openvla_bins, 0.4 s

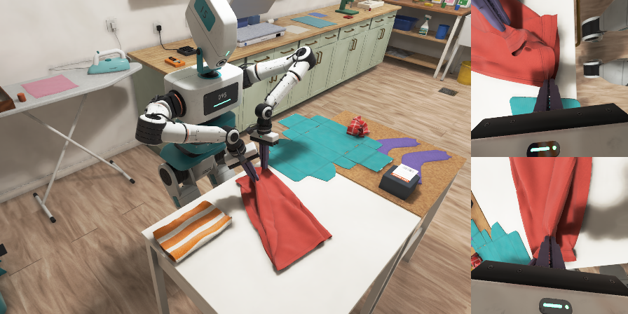R 81 87 1367, 41 65 64, -90 40 17, 3. L 133 39 1511, 4 90 43, -72 -27 64, 3. Base. Camera 1099, 3 -81 -59

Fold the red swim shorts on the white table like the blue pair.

119 128 128 134 157 88 4 128 128 128 128 128 128 0 128 128 128
